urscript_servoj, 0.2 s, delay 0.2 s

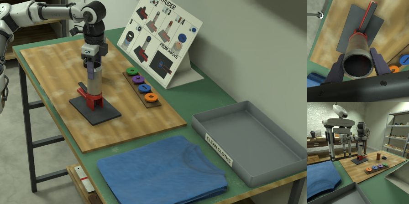R joints -68 106 66 116 -116 -103 -8, 625 40 172, 0 0 -100, 72 69 0, 51. Torso joints 586. Base. Camera 17 -1395 1087, 43 72 -55, 88 -48 5
servoj([-1.1902, 1.8509, 1.1559, 2.0317, -2.0182, -1.7920, -0.1438])
rq_move(137)
set_torso([0.586])
set_base([0.000, 0.000, 0.0000])

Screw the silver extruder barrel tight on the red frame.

servoj([-1.1916, 1.8485, 1.1531, 2.0327, -2.0169, -1.7958, 0.7553])
rq_move(170)
set_base([0.000, 0.000, 0.0001])
